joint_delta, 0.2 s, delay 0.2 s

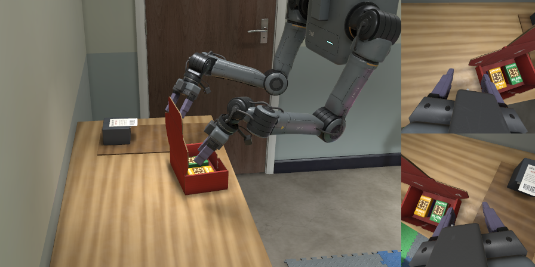R joints 15 -6 17 99 -66 -75 27, 573 -193 187, 54 25 -81, 41 -91 -1, 66. L joints 17 -5 15 97 -66 -75 27, 584 183 189, 53 -26 -81, -44 -90 0, 66. Torso joints 554. Base. Camera 1010 1579 948, -26 -87 -42, -96 29 1

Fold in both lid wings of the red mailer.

R502542364483646515501500 L501530380482627519498500 B500500500
